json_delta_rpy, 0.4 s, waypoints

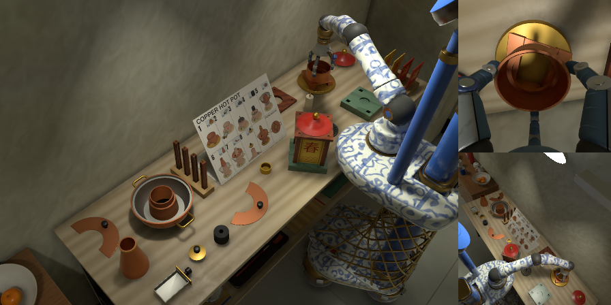R 594 -297 94, 1 -1 -100, 69 72 0, 112, tips 0 -68 147, 55 29 147, -54 31 147. Base. Camera -307 1252 1339, 48 -48 -73, -71 -70 0

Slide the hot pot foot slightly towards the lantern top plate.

{"arm": {"position": {"x": -0.5, "y": 0.8, "z": 1.7}, "rotation": {"roll": 0.1, "pitch": 0.0, "yaw": -0.2}, "grip": 0.82, "thumb": {"thumb_x": 0.0, "thumb_y": -2.4, "thumb_z": -0.2}, "index": {"index_x": 2.8, "index_y": 0.6, "index_z": 0.1}, "middle": {"middle_x": -2.5, "middle_y": 1.8, "middle_z": 0.1}}}
